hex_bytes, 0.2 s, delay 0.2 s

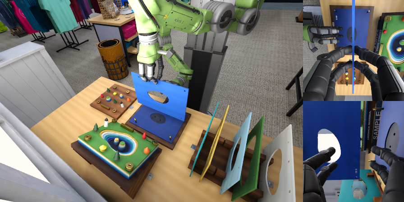R 25 493 489, -54 0 -84, 0 100 0, 72, tips 18 -44 147, 18 44 146, -18 44 146, -18 -45 146. L -27 328 444, 0 100 -1, -55 -1 -84, 0, tips 18 5 146, 18 -7 146, -18 -7 146, -18 6 146. Base. Camera 622, -7 71 70, 100 10 0

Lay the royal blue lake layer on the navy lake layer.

8058028058008008006DC8008008008008008008008008008008008007FA806803800800800FFF800800800800800800800800800800800800800800800
